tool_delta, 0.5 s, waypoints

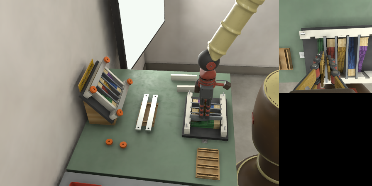R 202 946 937, -1 100 -2, 18 2 98, 5. Base. Camera 1022, -6 65 76, 100 8 0

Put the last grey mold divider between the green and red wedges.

R499501513500500500496
